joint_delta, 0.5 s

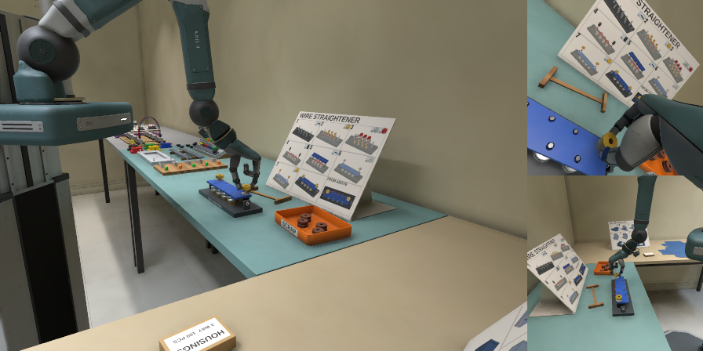R joints -27 43 132 -32 0, 446 215 77, 0 0 -100, 89 46 0, 12, tips 15 27 124, 15 63 125, 7 45 63. Torso joints 730. Base. Camera 631 -689 331, -14 96 -24, 99 15 0

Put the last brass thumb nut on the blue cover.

R500505498497500513t500489500i500511500m500500502 B500500500
